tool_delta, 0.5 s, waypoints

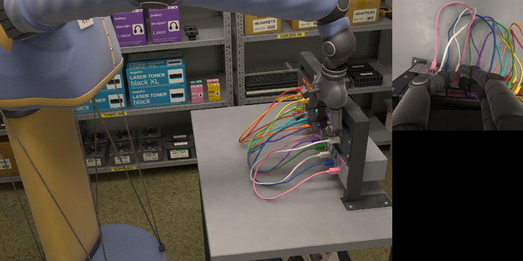R 300 635 1096, -4 98 19, -28 -19 94, 5, tips 0 -15 176, 15 11 176, -15 14 179. Base. Camera 802, -3 49 87, 100 7 0

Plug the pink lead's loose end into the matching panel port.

R495499500501500500495t500513495i500493498m500486495 B500500500
